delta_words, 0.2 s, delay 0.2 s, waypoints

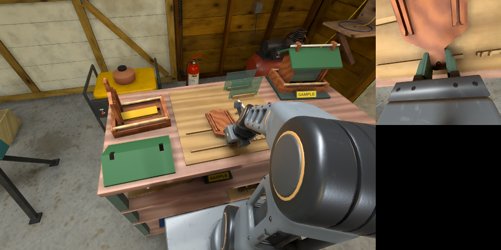R 174 528 399, -8 94 33, 97 0 23, 30. Base. Head -12 48. Camera 1427, 0 74 67, 100 0 0

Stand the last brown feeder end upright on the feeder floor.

R up 13 cw 1 close 30 B500500500
